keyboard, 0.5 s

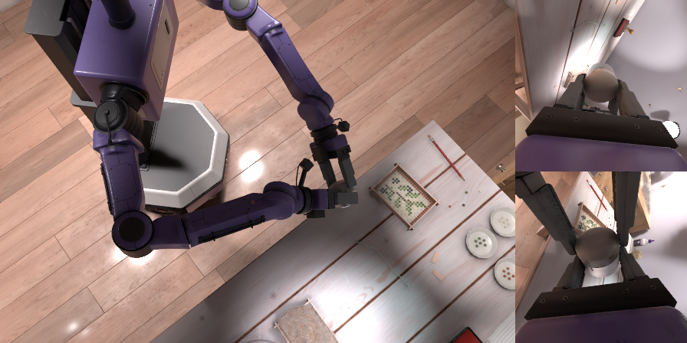R 228 1227 324, 84 51 16, 54 -82 -18, 61. L 221 1214 361, 34 41 -85, 53 -83 -19, 60. Camera 1413, 0 95 31, 100 0 0

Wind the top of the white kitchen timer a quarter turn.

R> x10 L> i18 e21 l45 x10
